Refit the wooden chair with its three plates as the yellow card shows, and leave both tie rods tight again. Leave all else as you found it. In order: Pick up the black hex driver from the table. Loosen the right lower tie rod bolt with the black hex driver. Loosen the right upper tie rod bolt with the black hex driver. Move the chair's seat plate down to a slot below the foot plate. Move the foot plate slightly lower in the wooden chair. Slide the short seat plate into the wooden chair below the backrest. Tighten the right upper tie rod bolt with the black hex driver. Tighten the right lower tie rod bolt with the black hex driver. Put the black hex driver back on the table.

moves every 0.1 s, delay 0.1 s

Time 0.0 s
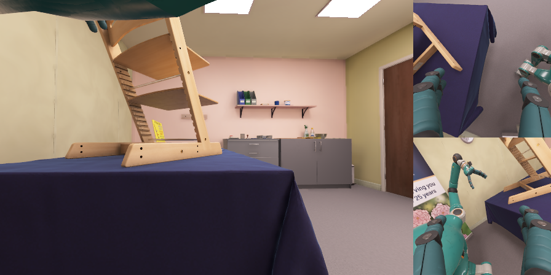C499 R554445284407507535535535587126t500425646i512574647m488574647e630505232 L441437327534590526521520404126t500575645i512426647m488426647e382433271 E525499

hold
R500498500 L500498500
R500494499e501492497 L500494499e498500508
R499489499e501485494 L499489499e496498514
R499484499e500481493 L499484499e496493513
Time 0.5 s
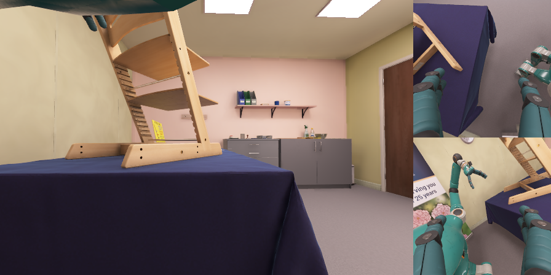C499 R554444284407507535535535587126t500425646i512574647m488574647e630505232 L441436327534590526521520404126t500575645i512426647m488426647e382434272 E525499

R500480500e500477494 L500480500e498488512
R501476500501500500500e501474496 L501476500500500500500e500485512
R500475500e501474498 L500476500e501484511
R500478500e500476498 L500478500e500484509
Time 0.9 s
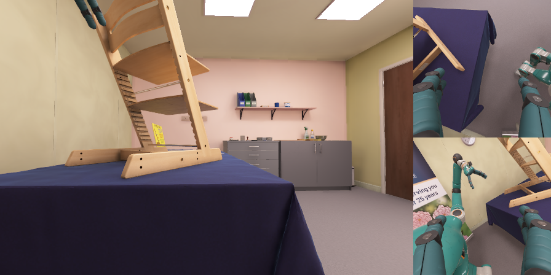C499 R553443284407507535535534587126t500425646i512574647m488574647e630503229 L440434326534590526521520404126t500575645i512426647m488426647e381437278 E525499

R500480500e499478497 L500480500e500484506
R500480500e499479498 L500480500e500484505
R500481500e499480498 L500481500e500484504
R500480500e499479498 L500480500e500483504
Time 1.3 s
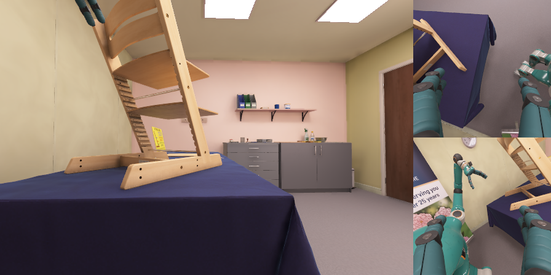C499 R553442283407507535535534587126t500425646i512574647m488574647e630501228 L440433326534590526521520404126t500575645i512426647m488426647e381438281 E525499

R500479500e499478498 L500479500e500482503
R500480499e499478498 L500480500e500482503
R500481500e499480498 L500481500e499483502
R500480500e498479498 L500480500501500499500e499481500
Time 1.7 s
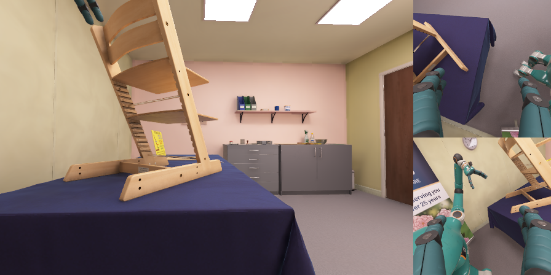C499 R553441282407507535535534587126t500425646i512574647m488574647e629500226 L440433325534590526521520404126t500575645i512426647m488426647e381439281 E525499

R500479500e498478498 L500478500e499479499
R500479499e498478497 L500479499e500478498
R500480499e498478497 L500480500e500478497
R500480500e498479497 L500480500e499478497
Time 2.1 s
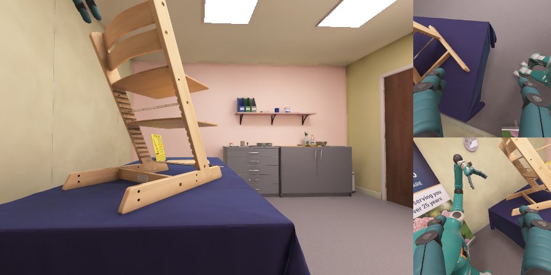C499 R552441281407507535535534587126t500425646i512574647m488574647e628500224 L439433324535590527521521404126t500575645i512426647m488426647e380439280 E525499

R500480500e497478497 L500480500e499477496
R500480500e497478496 L500480500e499475494
R500481500e496479495 L500481500e498476494
R500482500e495479494 L500482500e497476494
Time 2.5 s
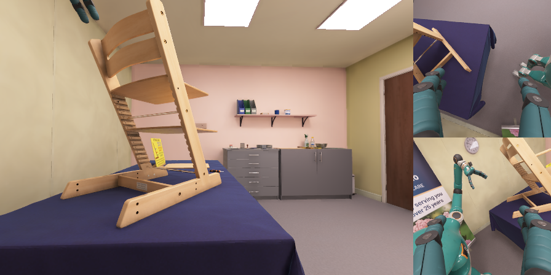C499 R552442280407507535535534587126t500425646i512574647m488574647e626501222 L439434323535590527521521404126t500575645i512426647m488426647e379439276 E525499

R500486501e494482492 L501486501e496477495
R501492502e494487493 L501491502499500501500e497482496
R502498503499500500500e497494496 L501497503e499490499
L501501503
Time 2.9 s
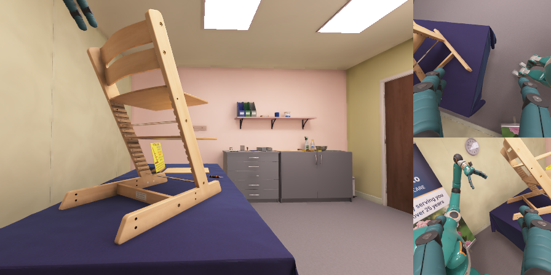C499 R551448279407507535535534587126t500425646i512574647m488574647e623504217 L438439322534590526521520404126t500575645i512426647m488426647e377439273 E525499

R500500501
hold
hold
hold
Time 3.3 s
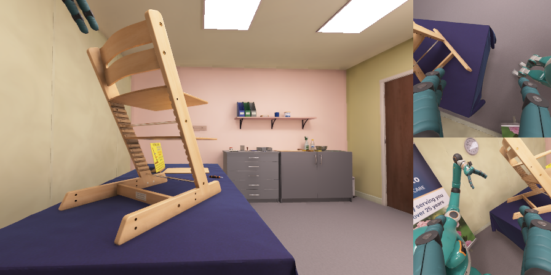C499 R551448280406507535535535587126t500425646i512574647m488574647e623504217 L439440323534590526521520404126t500575645i512426647m488426647e378439273 E525499

E504505
E512518
E519528
E517526
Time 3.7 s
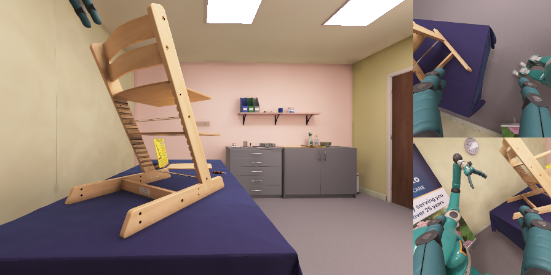C501 R553447278407507537537535586126t500425646i512574647m488574647e623502214 L441439324535590525518520404126t500575645i512426647m488426647e379438276 E526501

hold
hold
hold
hold
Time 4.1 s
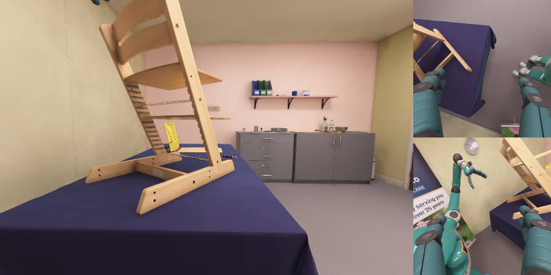C506 R555446275409507542541535584126t500425646i512574647m488574647e622501207 L446437326536590524513520403126t500575645i512426647m488426647e381436281 E529505

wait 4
R500500500501500499500
R500502501503500497500
R499504503504500496500
R499506504505500495500e501497499
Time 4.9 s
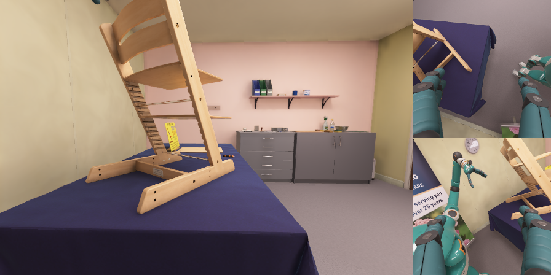C506 R555446275410508542542531585126t500425646i512574647m488574647e622501208 L446437326536590524513520403126t500575645i512426647m488426647e381436281 E529505

R499507505507500493500e502496498 L500500500
R500508505508500491500e501496499
R499510506509499490500e501496500
R499512507511498489500e502495499
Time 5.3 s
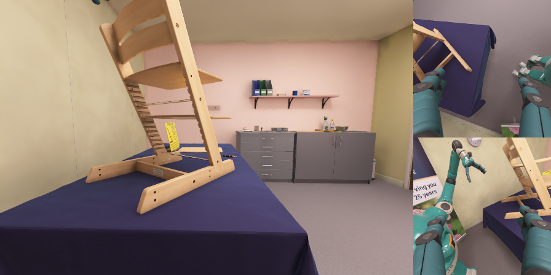C506 R555450277411514543545517588126t500425646i512574647m488574647e622500207 L446437326536590524513520403126t500575645i512426647m488426647e381437281 E529505

R500515507512498487500e502496499
R500514507513498486500e502495500
R500516508514497484500e502494500
R501518508515496483500e502494500
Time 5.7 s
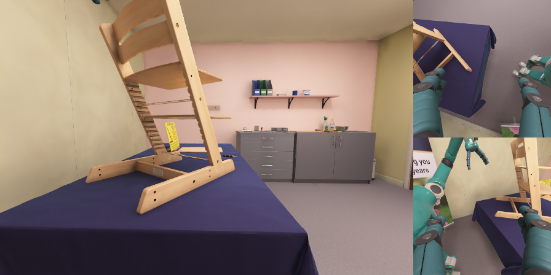C506 R555456281413523543542491590126t500425646i512574647m488574647e623497207 L446437326536590524513520403126t500575645i512426647m488426647e381436281 E529505

R502519508516495482500e502493499
R503521509517494481500e502493499
R504521508517493480500e502492499
R505523508517491479500e502492499
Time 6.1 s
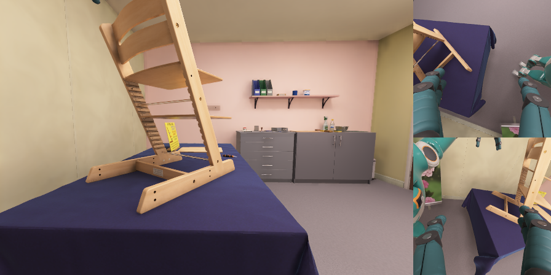C506 R556465284417536543528459587126t500425646i512574647m488574647e624495207 L446437326536590524513520403126t500575645i512426647m488426647e381436281 E529505

R506524508518489478500e502492499
R507525507518488478500e502492499
R508526506517487477500e502492498
R510526505517486477500e502492499
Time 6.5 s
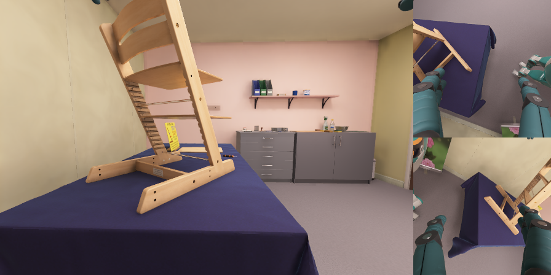C506 R559477288424550541496433574126t500425646i512574647m488574647e624492207 L446437326536590524513520403126t500575645i512426647m488426647e381436281 E529505

R511525504517484476500e502491498
R513527503516483476500e502492498
R514526503516481476500e502491498
R515527502514480477500e502492498
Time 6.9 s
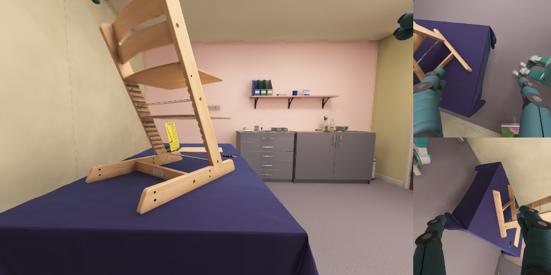C506 R564489289435565539454426549126t500425646i512574647m488574647e625488206 L446437326536590524513520403126t500575645i512426647m488426647e381436281 E529505

R516525500513479477500e501491498
R517525499512478477500e502491496
R519525498511476478500e502491497
R520524497510475479500e501493498
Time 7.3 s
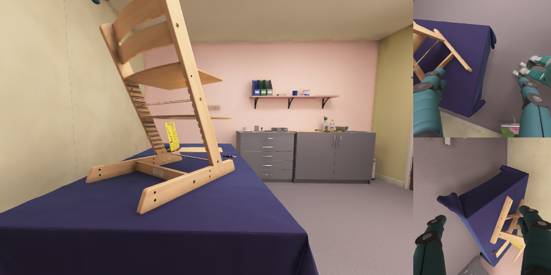C506 R572501289448578533420441514126t500425646i512574647m488574647e626485205 L446437326536590524513520403126t500575645i512426647m488426647e381436281 E529505

R520522496509475479500e501492497
R520522495507475480500e501492498
R521521494505475482500e501493498
R521519493505475483500e501493497
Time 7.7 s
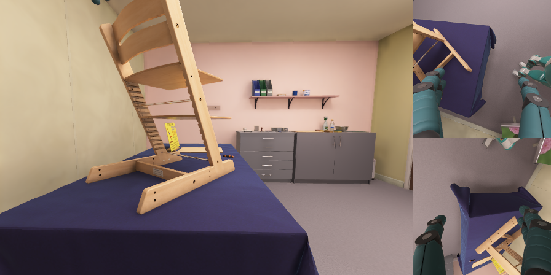C506 R581511287461589526409468474126t500425646i512574647m488574647e626482204 L446437326536590524513520403126t500575645i512426647m488426647e381436281 E529505

R521518492504475483500e501493496
R521517491502475485500e501494497
R521515492501476486500e501494497
R520515491500477487500e501494498
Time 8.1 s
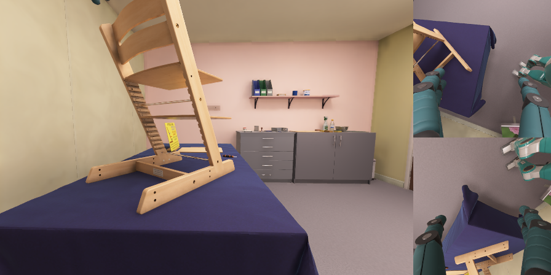C506 R591519283474595518421490440126t500425646i512574647m488574647e627479202 L446437326536590524513520403126t500575645i512426647m488426647e381436281 E529505

R519512491499478488500e501494497
R518511491499479490500e500495498
R517510491498481491500e500495497
R516509491498482492500e500496498
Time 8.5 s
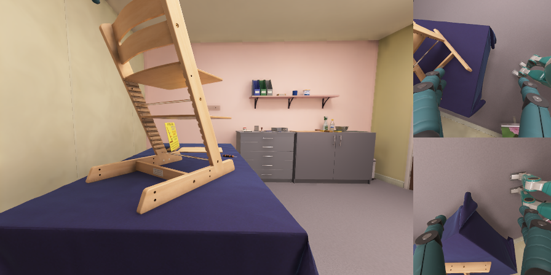C506 R599525279486598511444501417126t500425646i512574647m488574647e627476201 L446437326536590524513520403126t500575645i512426647m488426647e381437281 E529505

R515508492498483493500e501497497
R514507492497485494500e501497497
R512506492497486494500e500497499
R510504493498488495500e500497498
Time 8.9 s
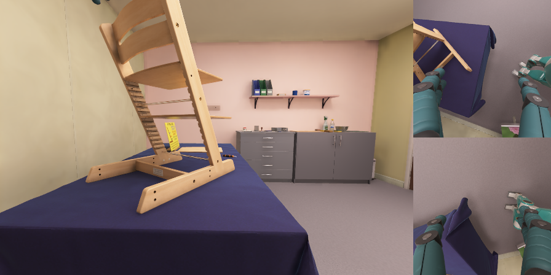C506 R606528275494600504466502406126t500425646i512574647m488574647e627474200 L446437326536590524513520403126t500575645i512426647m488426647e381436281 E529505

R509504494498490496500e500498498
R508504495498492497500e500498499
R506502497498494498500
R504502498499496499500
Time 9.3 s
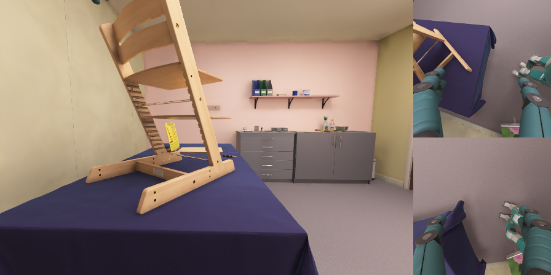C506 R610530273499600501480501402126t500425646i512574647m488574647e627474199 L446437326536590524513520403126t500575645i512426647m488426647e381436281 E529505

R502501499499497499500
hold
hold
hold
L501501500499500500500
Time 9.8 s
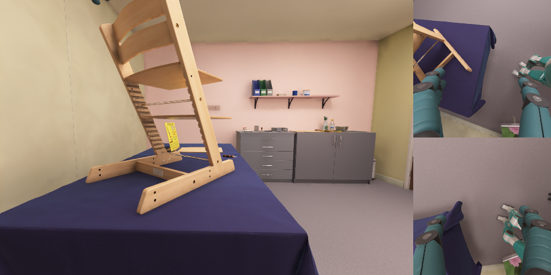C506 R611530272500600500484500401126t500425646i512574647m488574647e627474199 L446437326536590524513520403126t500575645i512426647m488426647e381436281 E529505

L502502499498500499500
L504505497496500498500
L506509496493500497500
L509512495490500496500e500505504
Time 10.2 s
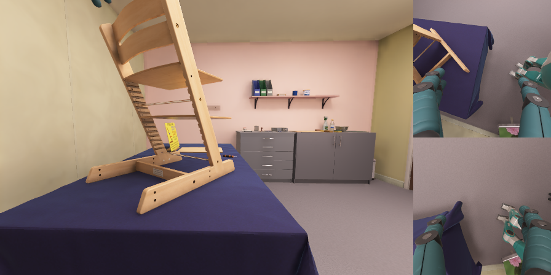C506 R611530272500600500484500401126t500425646i512574647m488574647e627474199 L447439325538590519514515402126t500575645i512426647m488426647e381437282 E529505

L511514492488501495500e499505504
L513516489485501495500e499508507
L516517486482501494500e500510510
R500501499 L518518485479500494500e501512511
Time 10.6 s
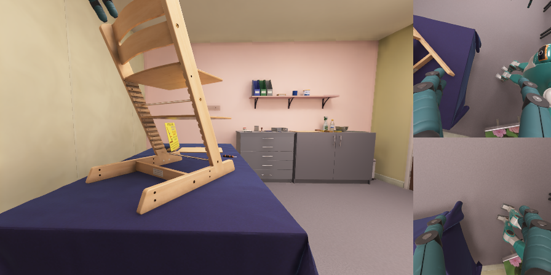C506 R611530273500600500484500401126t500425646i512574647m488574647e627474199 L453445321545589501513494401126t500575645i512426647m488426647e381440285 E529505

L520516481476500494500e502513512
L521515478473501494500e503514514
L522513475471501495500e504516515
L522510473468501496500e504516516
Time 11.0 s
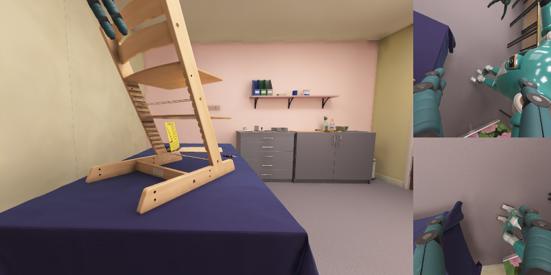C506 R611530272500600500484500401126t500425646i512574647m488574647e628474199 L462452311552579468511457410126t500575645i512426647m488426647e382445290 E529505

L522506472465502498500e507514517
L522500471462503500500e510514519
L521495471459505503500e512517521
L519489474456507506500e514518522
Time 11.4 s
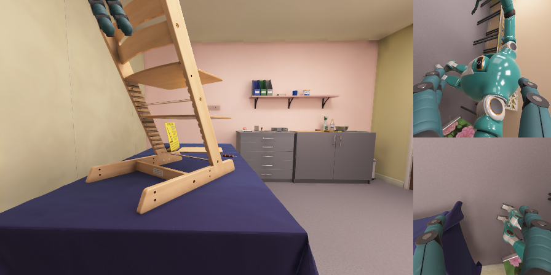C506 R611530272500600500484500401126t500425646i512574647m488574647e627474199 L471453297551550430508416446126t500575645i512426647m488426647e384452297 E529505

L518483479455509508500e518517523
L517479485454511510500e520517524
R500501500 L518477492453514513500e524518524
L520475500453517516500e528516524
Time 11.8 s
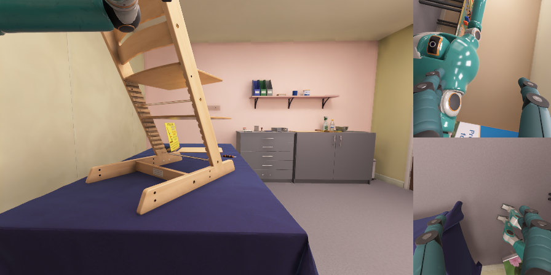C506 R611530272500600500484500401126t500425646i512574647m488574647e627474199 L479444288535497406518402510126t500575645i512426647m488426647e392460308 E529505

L523476507454519519500e530513522
L528479512456521521500e532510520
L534486517457523523500e534510519
L540493521457524525500e536508517
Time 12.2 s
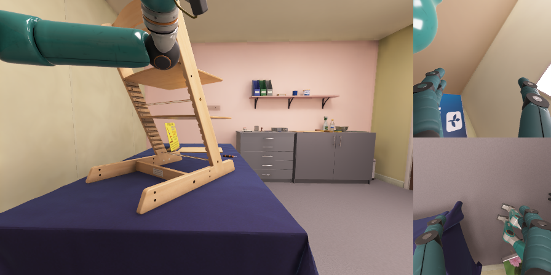C506 R611530272500600500484500401126t500425646i512574647m488574647e627474199 L489432292517443420555438556126t500575645i512426647m488426647e405466318 E529505

L547500523458525526500e537506515
L552508522460525526500e539503513
L557518519462524527500e538501510
L559528516464523528500e536499507
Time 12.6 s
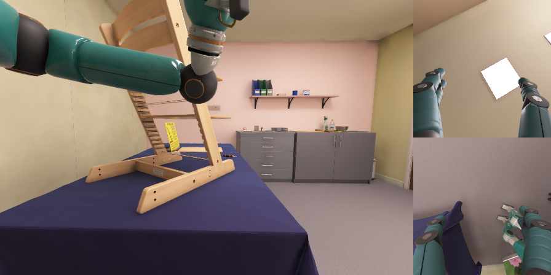C506 R611530272500600500484500401126t500425646i512574647m488574647e628473199 L511433303523412460589503546126t500575645i512426647m488426647e422468325 E529505

L559536512466522528500e536497505
L557545507467520528500e535496504
L553551503469517527500e534494502
L547555500471514527500e532493500
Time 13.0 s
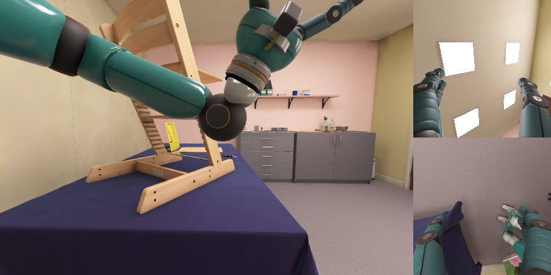C506 R611530272500600499484499401126t500425646i512574647m488574647e627473199 L537450308553416493585553501126t500575645i512426647m488426647e439467327 E529505

L540558498473512526500e530492498
L533560497475509525500e529492497
L526559496478506523500e527491496
L518559497480504522500e525492495
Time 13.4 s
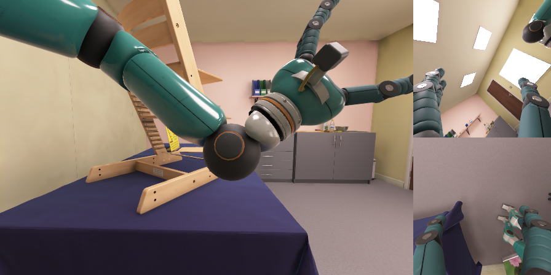C506 R611530272500600500484500401126t500425646i512574647m488574647e628473199 L555477308581443510556574463126t500575645i512426647m488426647e453464327 E529505

L512553498482502520500e522490495
L507549499485501519500e521492494
L502544500487499517500e517492495
L499538501489498515500e514493495
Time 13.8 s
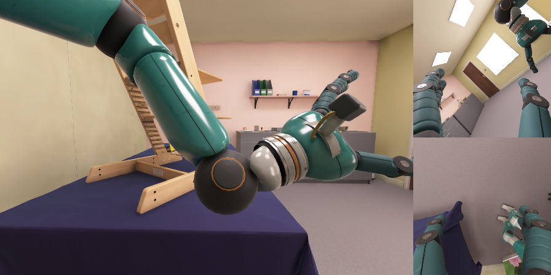C506 R611530272500600500484500401126t500425646i512574647m488574647e628474199 L560501307594473519533575442126t500575645i512426647m488426647e463461325 E529505

L497533502491498512500e513494495
L497525502494498509500e511494496
L497520502495498508500e508496497
L497515502496498506500e507496497
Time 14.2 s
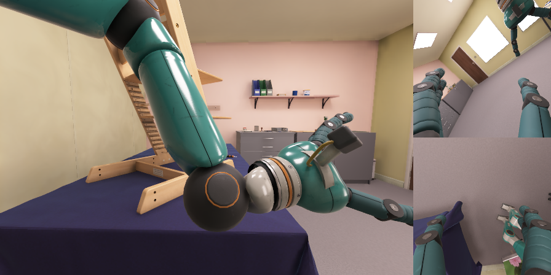C506 R611530272500600500484500401126t500425646i512574647m488574647e628473199 L558515308597492524522572434126t500575645i512426647m488426647e469459322 E529505

L498507502498499503500
hold
hold
L500500500
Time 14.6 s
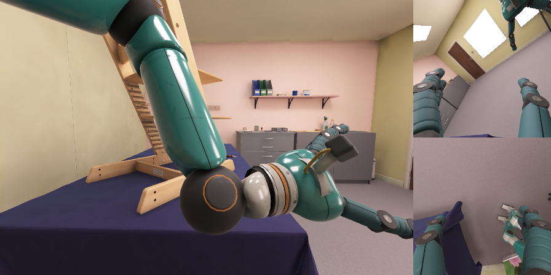C506 R611530272500600500484500401126t500425646i512574647m488574647e627473199 L558518309597496525520570432126t500575645i512426647m488426647e470458322 E529505

hold
Lt500497500i500504500m500504500
Lt500499499i500507501m500507501
Lt500483505i500507501m500509502
Lt500468508i500508501m500510502
Lt500468507i500508501m500510501
Lt500467503i500508500m500508500
Lt500470499i500508499m500507499
